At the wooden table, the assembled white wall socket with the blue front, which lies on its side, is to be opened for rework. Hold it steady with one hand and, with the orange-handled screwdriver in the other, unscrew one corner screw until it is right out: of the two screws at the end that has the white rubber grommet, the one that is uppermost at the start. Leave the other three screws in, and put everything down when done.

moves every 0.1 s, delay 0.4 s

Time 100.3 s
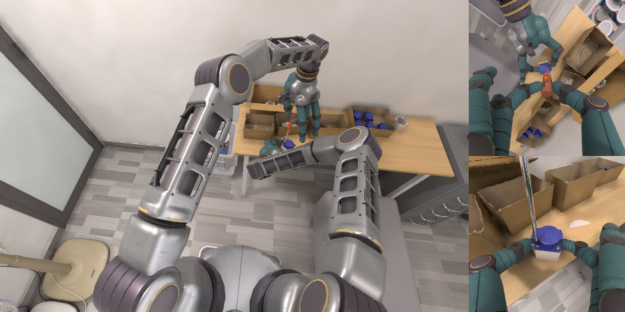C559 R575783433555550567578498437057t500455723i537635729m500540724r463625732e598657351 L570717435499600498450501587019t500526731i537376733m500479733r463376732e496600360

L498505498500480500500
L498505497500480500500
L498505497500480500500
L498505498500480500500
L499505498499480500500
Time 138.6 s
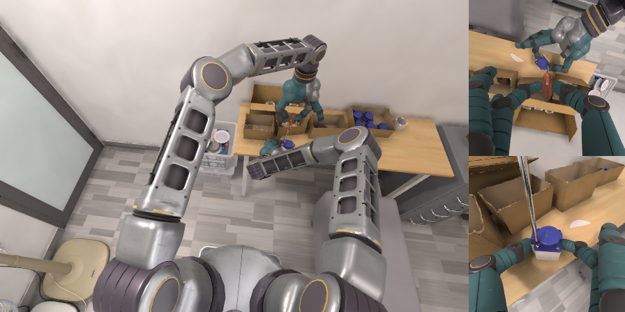C559 R575784433555550567578498437057t500455723i537634729m500540724r463625732e598657350 L570717434502600499402502481019t500526731i537375733m500479733r463376732e484608365

L499502499500462500500
L499502499500462499500
L499502499500462499500
L499502498500461500500
L499502499500461500500
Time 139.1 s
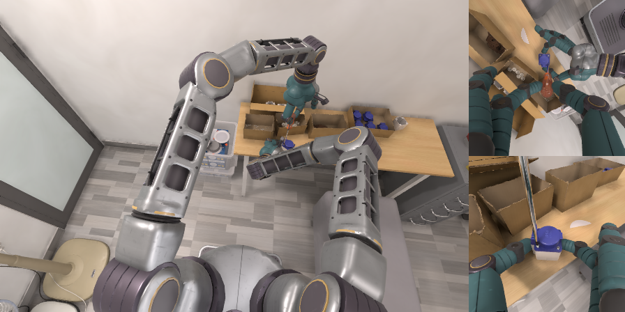C559 R575784433555550567578498437057t500455723i537634729m500540724r463625732e598657351 L570717434503600501440502420019t500526731i537375733m500479733r463376732e484603364

L499502499500462500500
L499502499500462500500e509503498
L499502498500461499500
L499502498500462500500
L499502498500462500500
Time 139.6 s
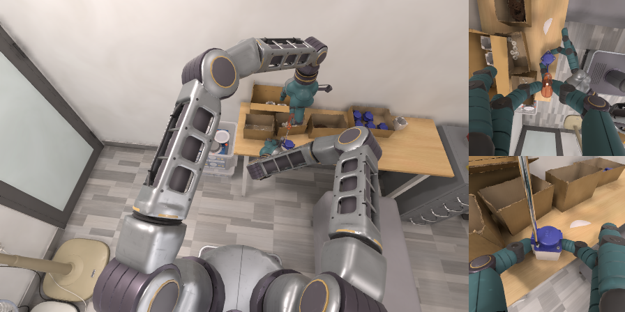C559 R575784433555550567578498437057t500455723i537634729m500540724r463625732e598657350 L571717435502600503508502400019t500526731i537376733m500479733r463376732e488599362

L499502499500462500500
L498502499501462500500
L498502499501462500500e511505499
L499502498500462500500
L498502499500462500500
